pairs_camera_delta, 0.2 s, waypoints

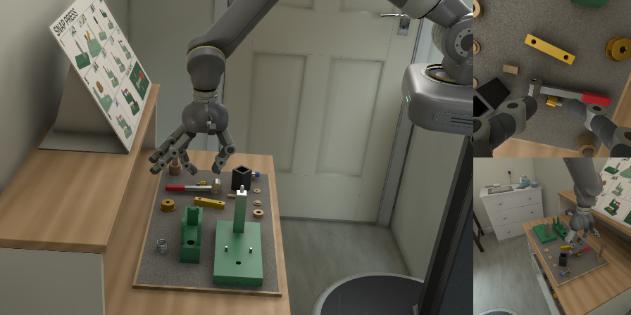R -80 21 1466, -3 90 43, -99 4 -16, 34, tips 0 -30 176, 30 124 158, 0 28 178, -30 124 157. Camera 1546, 7 -88 -46

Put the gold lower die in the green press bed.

position x=-8 y=-1 z=+26 rotation rx=-4.0 ry=+3.4 rz=+1.3 grip=+1 thumb thumb_x=+0 thumb_y=-1 thumb_z=+0 index index_x=+0 index_y=+1 index_z=-1 middle middle_x=+0 middle_y=+0 middle_z=+1 ring ring_x=+0 ring_y=+0 ring_z=+0
